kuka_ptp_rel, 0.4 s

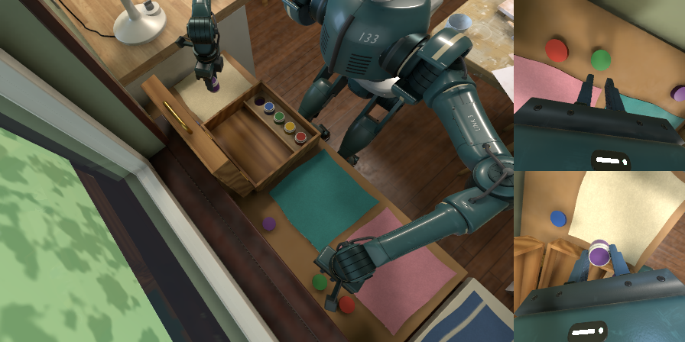R joints 127 52 -123 111 -78 83 -76, 438 -268 144, 8 -12 -99, -79 -62 1, 36. L joints 110 55 -123 75 -79 69 -153, 558 420 66, 16 4 -99, 17 -99 -1, 22. Torso joints 263. Base. Camera 635 324 829, -14 -33 -93, -77 63 -10

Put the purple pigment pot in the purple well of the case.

R: PTP_REL {A1 2.49, A2 -2.71, A3 1.38, A4 8.68, A5 3.35, A6 0.97, A7 24.46}
R: GRIP(26.4)
